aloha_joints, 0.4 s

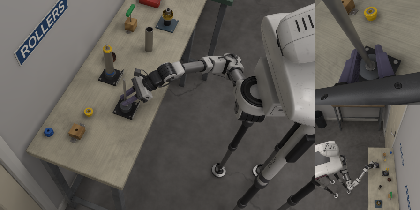R joints 96 66 -84 131 -118 55 16, 727 -133 68, 80 25 -55, 29 -96 -2, 26. Torso joints 588. Base. Camera 653 649 1224, -5 -55 -84, -100 3 4
[1.683, 1.147, -1.458, 2.285, -2.064, 0.957, 0.278, 0.24, 0.588, 0.000, 0.000, 0.000]

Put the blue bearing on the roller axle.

[1.797, 1.169, -1.419, 2.386, -1.997, 0.995, 0.290, 0.58, 0.588, 0.000, 0.000, 0.000]
